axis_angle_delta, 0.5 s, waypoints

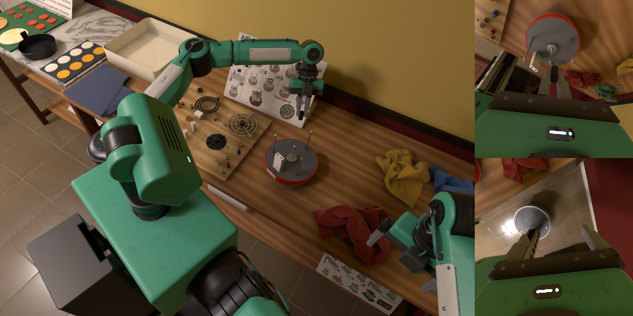R 351 -408 1286, 0 0 -100, 0 -100 0, 110. L 674 81 1109, -30 -30 -91, 71 -71 -1, 15. Base. Camera -10 -323 1887, 40 43 -81, 74 -67 1

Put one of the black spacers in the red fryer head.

right position: 0.0 0.1 0.0; rotation: 0.40 -0.91 -0.14 0.1
left position: 2.5 -4.7 -3.0; rotation: -0.09 -0.04 1.00 3.1; gripper: 0.0
base: 0.0 0.0 0.0
